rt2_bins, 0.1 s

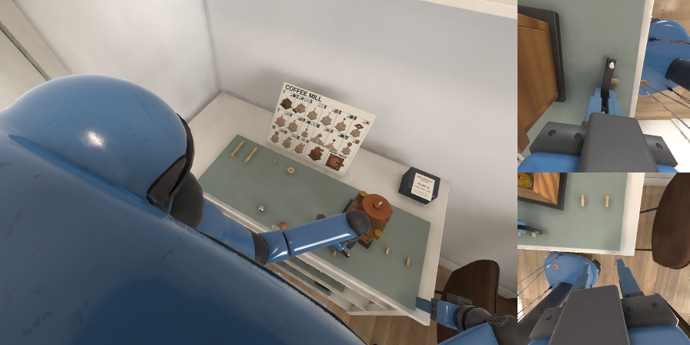R 415 -292 173, 23 11 -97, 43 -90 0, 47. L 438 -10 44, 0 1 -100, -100 2 0, 13. Base. Camera 82 47 882, 40 37 -84, 67 -74 0

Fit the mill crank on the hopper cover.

0 128 128 128 128 128 128 128 128 128 128 128 128 128 239 128 128 128
